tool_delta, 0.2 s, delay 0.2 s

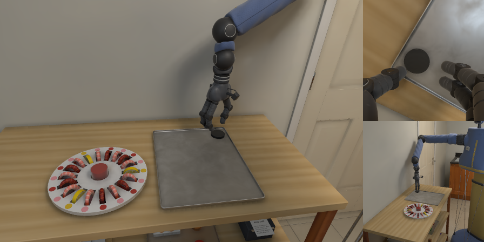R 160 496 873, -1 100 -1, -77 -1 -64, 59, tips 0 -41 177, 15 40 178, -15 40 178. Base. Camera 567, 2 49 87, 100 -3 0

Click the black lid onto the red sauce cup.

R500484519500500499501t500499500i500501500m500500500
